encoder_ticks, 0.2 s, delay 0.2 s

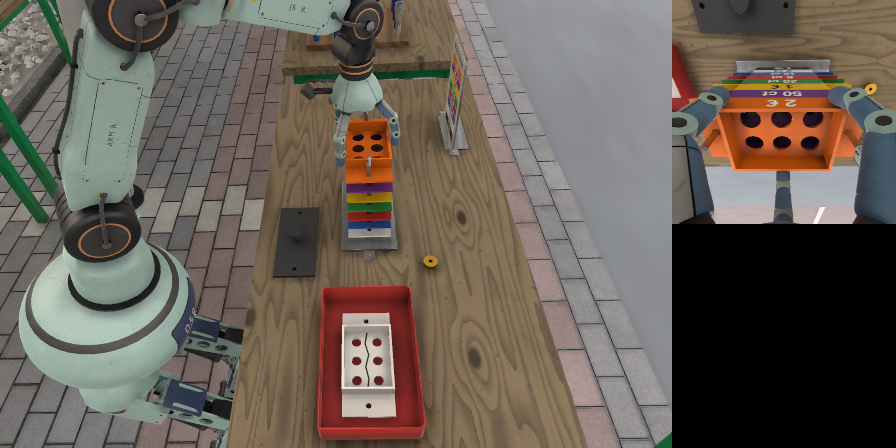R joints -30 11 94 -6 65 -28, 408 222 215, 0 0 -100, 50 86 0, 119, tips 0 -68 148, 54 27 148, -64 35 146. Torso joints 157. Base. Camera 406 -568 823, -5 68 -73, 100 1 -5
1712,2171,3123,1975,2787,1731,119,0,-68,148,54,27,148,-64,35,146,157,0,0,2048

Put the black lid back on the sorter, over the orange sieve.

1705,2136,3092,1976,2852,1730,141,0,-79,147,68,39,147,-68,39,146,157,0,0,2048
